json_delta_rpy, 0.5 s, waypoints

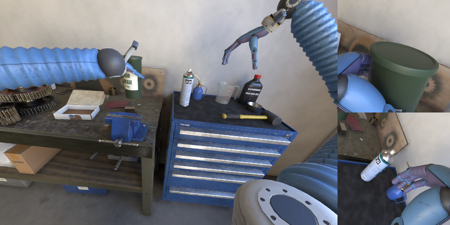R 347 -718 301, 0 0 -100, 100 0 0, 116, tips 15 -27 139, 23 111 142, 6 111 142, -11 111 137. L 693 -370 206, 26 -84 -48, -96 -22 -15, 84, tips 15 6 144, 23 -92 142, 6 -93 142, -11 -94 137. Camera 127 -69 346, 62 -62 -49, -67 -74 9

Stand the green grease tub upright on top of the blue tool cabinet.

{"right": {"position": {"x": 0.1, "y": -0.2, "z": 0.6}, "rotation": {"roll": 0.0, "pitch": -0.1, "yaw": 0.0}}, "left": {"position": {"x": -135.9, "y": -142.5, "z": 0.2}, "rotation": {"roll": -0.1, "pitch": -0.1, "yaw": -22.6}, "grip": 0.59, "thumb": {"thumb_x": 5.9, "thumb_y": -56.8, "thumb_z": -4.0}, "index": {"index_x": -1.7, "index_y": 34.4, "index_z": -5.0}, "middle": {"middle_x": 0.0, "middle_y": 20.0, "middle_z": -4.0}, "ring": {"ring_x": 0.7, "ring_y": 9.5, "ring_z": -0.3}}}
